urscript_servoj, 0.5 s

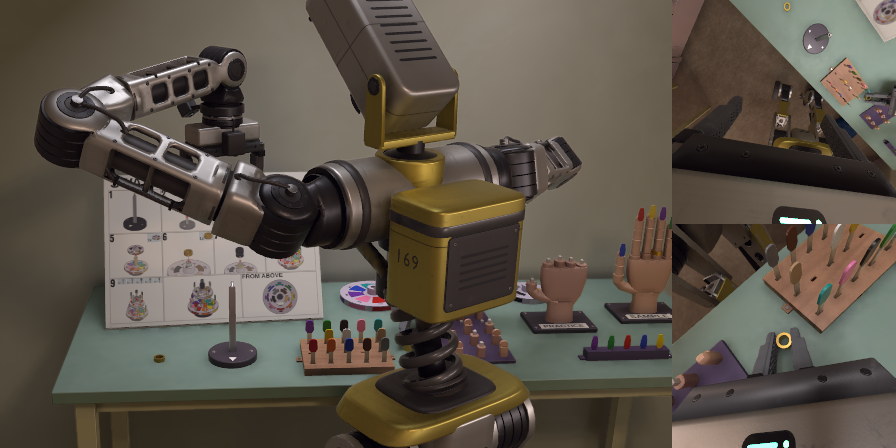R joints 76 67 -123 103 -49 51 -114, 270 -223 19, -33 63 -71, 89 46 0, 19. L joints 125 52 -91 126 123 -98 77, 295 171 365, 0 0 -100, 0 -100 0, 110. Torso joints 433. Base. Camera -931 851 774, 76 -57 -31, -59 -81 3
servoj([1.3305, 1.1633, -2.1402, 1.7904, -0.8543, 0.8850, -1.9839]) # right
rq_move(210) # right
servoj([2.1765, 0.9011, -1.5807, 2.2012, 2.1528, -1.7165, 1.3415]) # left
rq_move(0) # left
set_torso([0.433])
set_base([0.000, 0.000, 0.0000])

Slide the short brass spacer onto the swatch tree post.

servoj([1.5171, 1.2428, -2.1001, 1.9640, -0.9071, 0.9946, -1.7596]) # right
rq_move(225) # right
servoj([2.1768, 0.9009, -1.5805, 2.1997, 2.1534, -1.7175, 1.3407]) # left
